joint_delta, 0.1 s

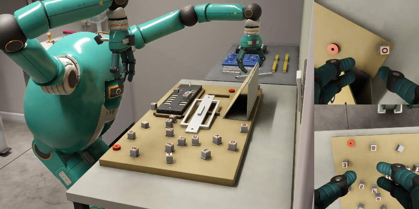R joints 28 127 34 117 136 -98 -41, 336 -283 238, 0 0 -100, 0 100 0, 27, tips 0 -23 145, 12 22 147, -12 22 147. L joints 131 61 -98 56 -68 92 45, 645 296 124, 0 -1 -100, 91 41 0, 31, tips 0 25 145, 12 -24 146, -12 -24 146. Torso joints 377. Base. Camera 806 -1202 539, -34 87 -36, 94 35 -6

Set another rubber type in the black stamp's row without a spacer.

R500500500500500500500500t500500500i500500500m500500500 L455458497392493482461501t500500500i500500500m500500500 B500500500
